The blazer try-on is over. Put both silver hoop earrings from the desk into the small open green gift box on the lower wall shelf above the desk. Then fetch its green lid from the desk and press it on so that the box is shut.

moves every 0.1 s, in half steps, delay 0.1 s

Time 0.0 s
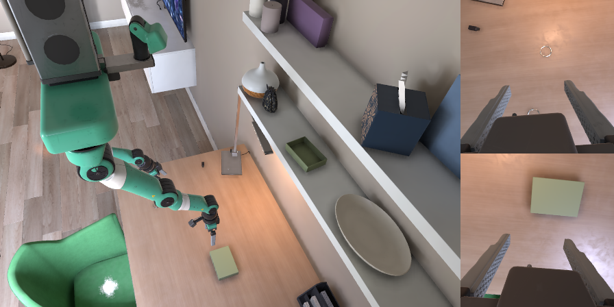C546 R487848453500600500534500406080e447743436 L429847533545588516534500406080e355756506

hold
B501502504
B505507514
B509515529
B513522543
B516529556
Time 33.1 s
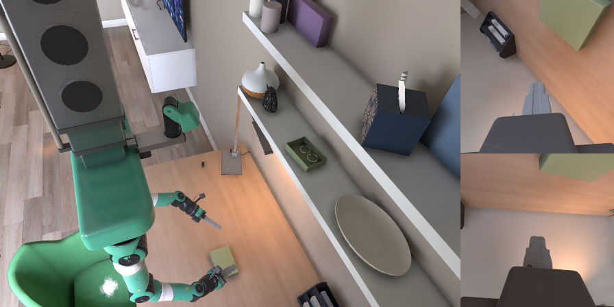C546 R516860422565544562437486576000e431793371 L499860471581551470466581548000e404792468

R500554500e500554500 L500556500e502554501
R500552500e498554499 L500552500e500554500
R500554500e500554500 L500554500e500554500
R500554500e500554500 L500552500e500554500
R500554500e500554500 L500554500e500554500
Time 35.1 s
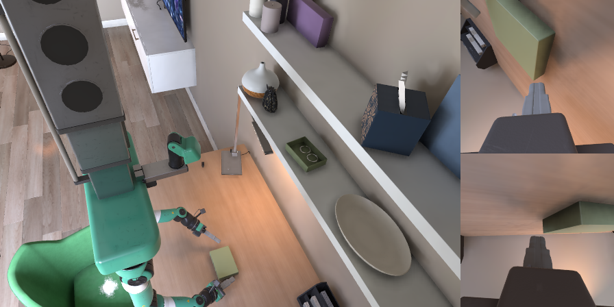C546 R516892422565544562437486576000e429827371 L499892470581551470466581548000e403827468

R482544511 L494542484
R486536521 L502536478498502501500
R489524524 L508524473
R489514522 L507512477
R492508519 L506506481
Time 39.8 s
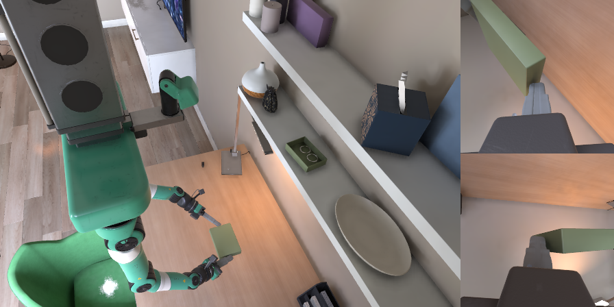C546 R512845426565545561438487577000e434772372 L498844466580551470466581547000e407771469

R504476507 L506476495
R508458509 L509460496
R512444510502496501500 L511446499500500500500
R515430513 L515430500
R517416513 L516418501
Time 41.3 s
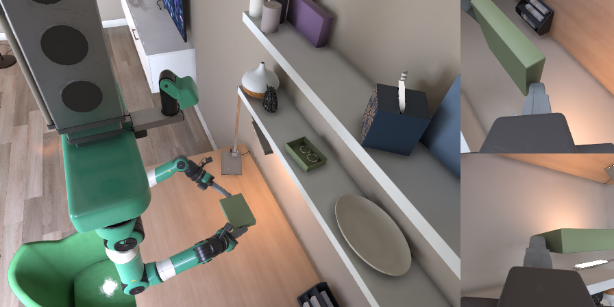C546 R525790431562545564434487574000e429772370 L509789470582551473464581545000e402772467

R532360518500494500500 L529360507
R534360518500494500500 L531362507499496498500
R536360519 L533362508
R540362520502494499500 L537362509499496498500
R542362521 L540364512
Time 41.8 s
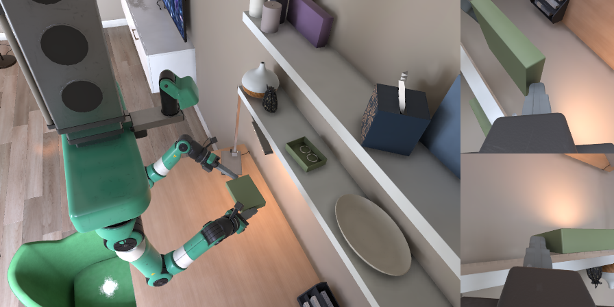C546 R532762434560545566431488572000e447771377 L515761472583551476463582544000e418768472

R547364524501494498500 L544366513498496499500
R552368528500494500500 L549370517498496499500
R559372532500494500500 L556374521498496499500
R570380537502494501500 L567382526498496499500
R581390543500494500500 L578392531
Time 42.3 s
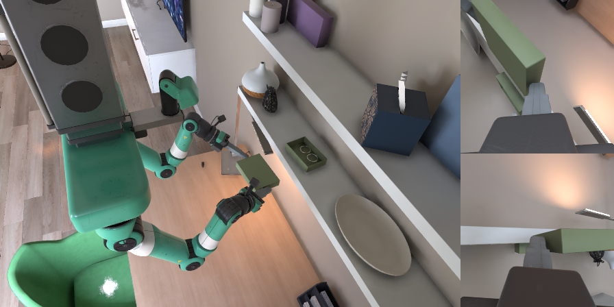C546 R543735439559545567429488569000e473759385 L524735476584550479462582543000e440756480

R594408548500494500500 L591408537499496498500
R605426556501494498500 L602428544
R614450560 L613452550499496498500
R617472561502496499500 L618474553
R612492560 L615494550
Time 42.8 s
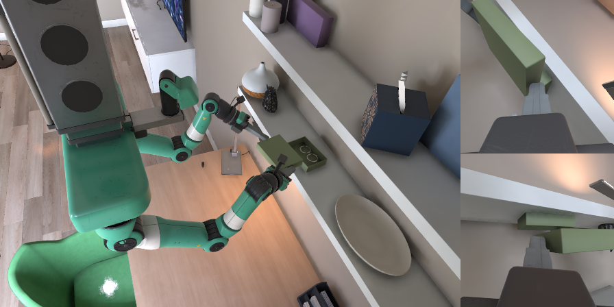C546 R563719449556545569426489567000e492739392 L544719486584550480461582541000e456737486

R603506555 L607508546
R590516549 L595516540
R579520544 L582520534
R565520536 L567520528
R552518530 L556518523
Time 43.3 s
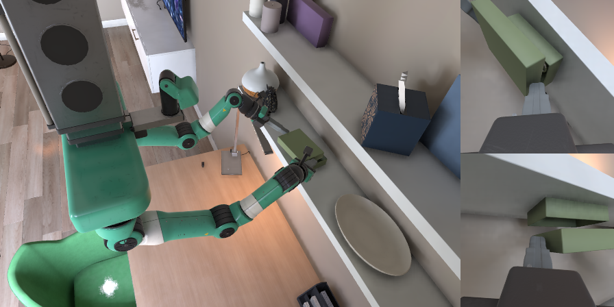C546 R583721459556544570426489566000e499724396 L563721495585550481461582541000e463723490

R537514523 L542514514
R526512518500500500500 L531510509
L518506503
R506504508 L511504499
hold
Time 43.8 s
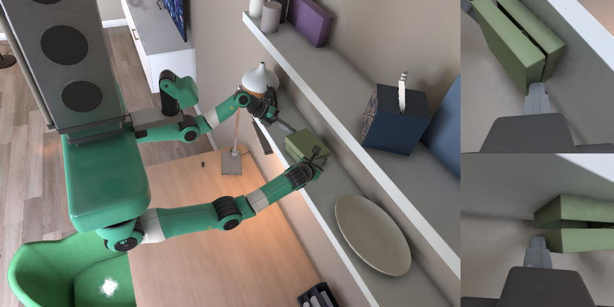C546 R590723462556544570426489566000e502716398 L570724499585550481461583541000e465715491

hold
hold
R497502497509500496500 L501494488507502496500
R492506491518502495500 L501488484517504492500
R493514490521502494500 L501494482517504490500
R493518494516502494500 L502502486515502492500
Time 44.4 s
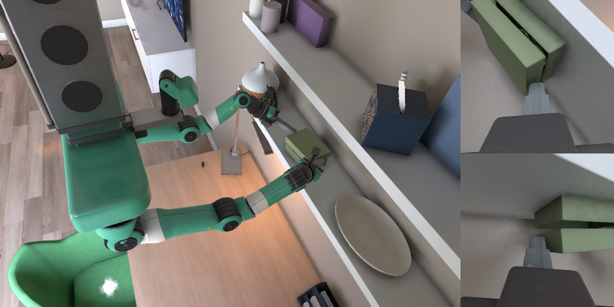C546 R590724461557541571426488566000e501718397 L571723498586549483462582544000e465716490

R497516503509500496500 L502508492
R499512510 L504510499
R501506517 L505508506
R501504519 L507506510
R501502517498498501500 L506506508498502501500
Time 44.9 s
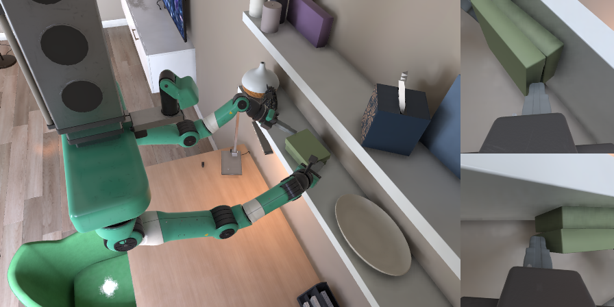C546 R590727461559534573427485566000e499725396 L571724498587547486465580549000e464719489

R500502513494498505500 L505510506493502504500
R499504510490498507500 L504514501488502507500
R498506508485500508500 L502518499485502508500
R497510503486500506500 L502522494486502506500
R496514501490500505500 L500526492488502505500
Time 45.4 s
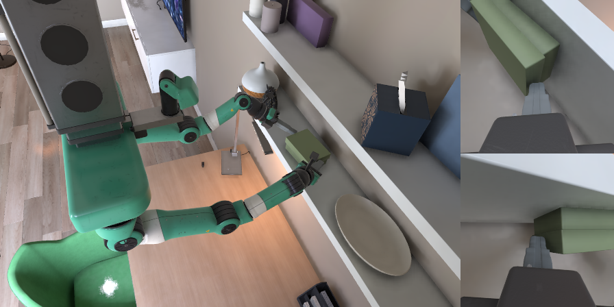C546 R591727463558539571427487567000e501720397 L571726500586548483463581546000e465715491

R496518501 L500526492
R498520501 L502524492
R497516503499498502500
L502510494
hold
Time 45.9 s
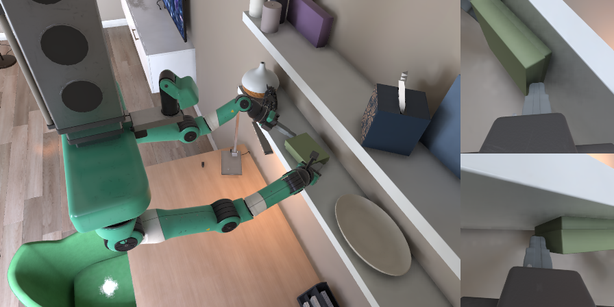C546 R590730462557544569427488568000e501719398 L571730500585549480462582542000e464716491

hold
hold
R503500497 L498498501
R506496493 L496494507499502502500
R506482495 L498480508
R501466504499500502500 L503464503
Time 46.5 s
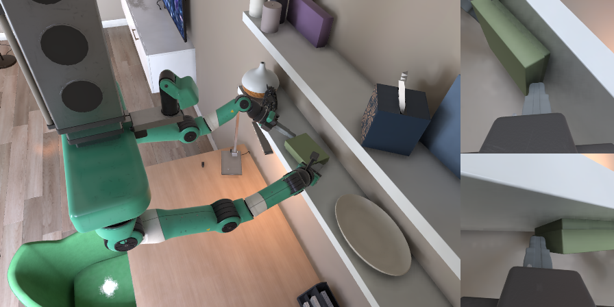C546 R590731462557544570427488567000e501719398 L571731500585549480462582542000e464716492

R491460518 L510456488
R482462532501500502500 L518460474501500502500
R477476543 L523474463
R475490549501500502500 L524490461
R481504538 L518504468
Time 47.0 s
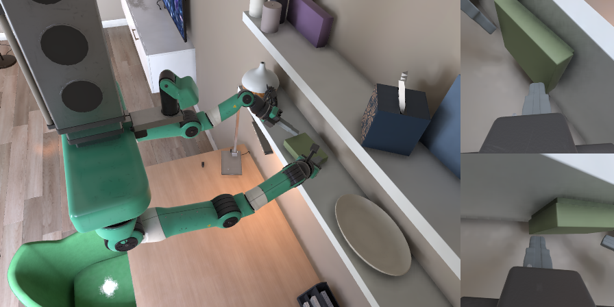C546 R589724466556544570427487567000e501715400 L573723497584551480461582542000e467708491

R487510523 L510512480
R493516508 L505516491
R497516503 L503516497
R499514502 L501514498
R500512500 L500512500
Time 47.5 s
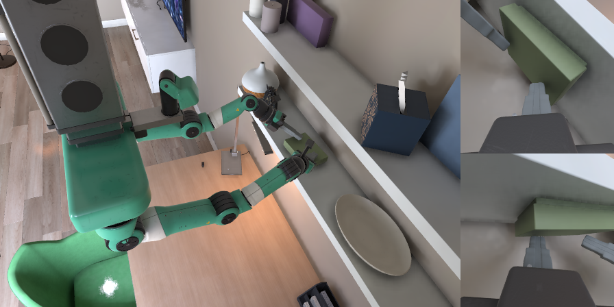C546 R586726471556545570427486567000e499717403 L576725493584551480461582542000e468707488

R500510500 L500510500499500502500
R498512499 L500512500
hold
hold
hold
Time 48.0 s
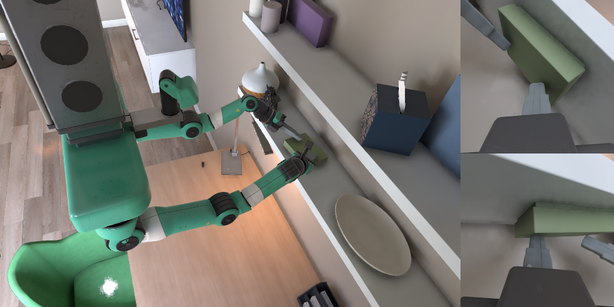C546 R586726471556544570427486567000e499718403 L576726493584551479461582542000e468707488

R496500499 L496500499
R492488498 L492488498500498500500
R481474494499496502500 L483472493498498499500
R469460491499492502500 L472454488496500499500
R449456483500490500500 L453448482494500498500
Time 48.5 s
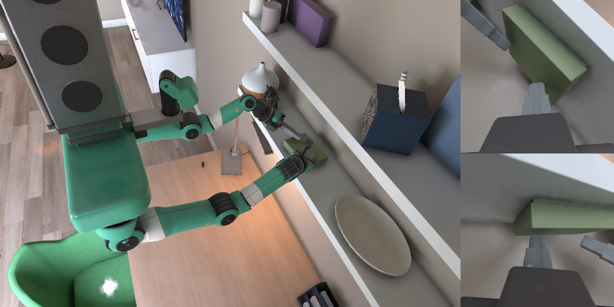C546 R584724471555544571426486566000e499718403 L574723492584551480461582541000e467709488

R430458475500488500538 L432448476492500498538
R411464468500488500500 L411454468492500498500
R400470464500488500540 L401460463492500498540
R394478463499488502540 L395468461494500498540
R394486463499488502540 L395474461494502498540
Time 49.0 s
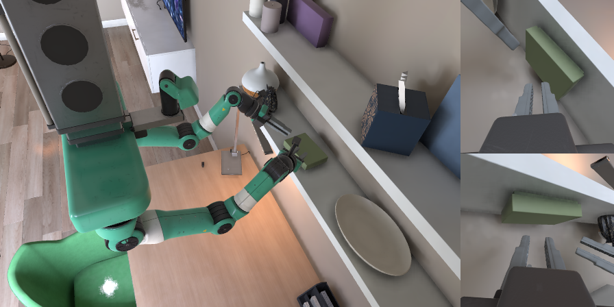C546 R569716466550544575422486560029e497726400 L559714487585548478462585537019e464721487

R404490466499488502540 L404480464494502498540
R415494471500490500529 L416486467494502498539
R430496477500492500500 L433490474
R445500482 L447494480
R465500490 L468496489
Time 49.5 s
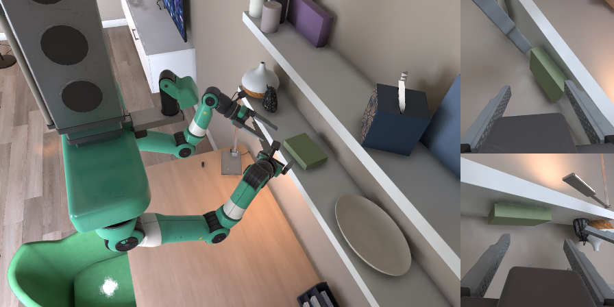C546 R550714459545544578418486555080e493736397 L541710480586546476463586535080e460732486

hold
L495500496
hold
hold
hold
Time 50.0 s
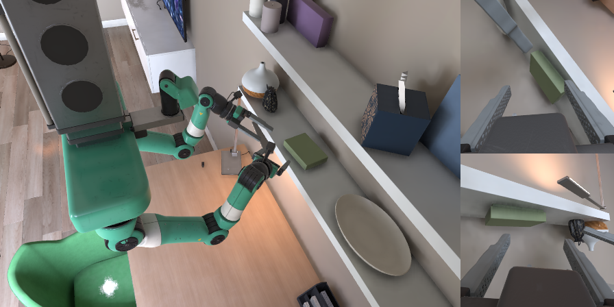C546 R547714458544545578417486555080e492737397 L538710479585546476463586535080e459733486

hold
hold
hold
hold
hold
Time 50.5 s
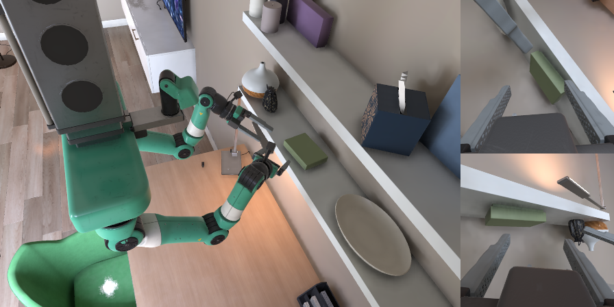C546 R547714458544545578417486555080e492737397 L538710479585546476463586535080e459733486

done
